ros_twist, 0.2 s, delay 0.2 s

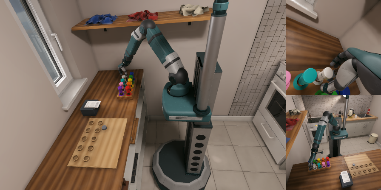R 529 -381 135, 0 0 -100, 76 -65 -1, 58, tips 16 3 124, 21 74 125, 4 79 126. Base. Camera 118 817 870, 16 -76 -62, -99 -13 -10

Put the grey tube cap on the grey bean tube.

twist: {linear: {x: 0.016, y: 0.165, z: 0.065}, angular: {x: -0.01, y: 0.00, z: 0.23}}
gripper: {position: 0.042}
thumb: {thumb_x: 0.000, thumb_y: 0.015, thumb_z: -0.001}
index: {index_x: 0.000, index_y: 0.000, index_z: 0.000}
middle: {middle_x: -0.001, middle_y: -0.005, middle_z: 0.001}
cmd_vel: {linear: {x: 0.000, y: 0.000}, angular: {z: 0.00}}
